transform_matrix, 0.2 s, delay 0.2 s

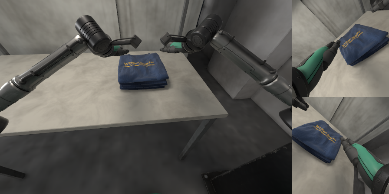R 611 -179 194, 16 1 -99, 98 7 16, 30, tips 55 104 74, 26 143 97, 5 153 102, -17 144 100, -40 123 85. L 608 61 192, 17 0 -99, -98 7 -17, 30, tips 55 -104 74, 27 -144 97, 4 -154 102, -18 -145 98, -40 -123 86. Base. Head -6 36. Camera 158 -9 462, 70 -8 -71, -10 -99 2
right matrix: -0.073 0.984 0.161 0.611 0.997 0.073 0.009 -0.179 -0.003 0.162 -0.987 0.194; gripper: 0.030; thumb: 0.055 0.104 0.074; index: 0.026 0.143 0.097; middle: 0.005 0.153 0.102; ring: -0.017 0.144 0.100; little: -0.040 0.123 0.085
left matrix: -0.074 -0.982 0.171 0.608 -0.997 0.075 -0.005 0.061 -0.008 -0.171 -0.985 0.192; gripper: 0.030; thumb: 0.055 -0.104 0.074; index: 0.027 -0.144 0.097; middle: 0.004 -0.154 0.102; ring: -0.018 -0.145 0.098; little: -0.040 -0.123 0.086
base: 0.000 0.000 0.000
head: -0.104 0.629

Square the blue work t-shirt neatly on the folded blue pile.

done
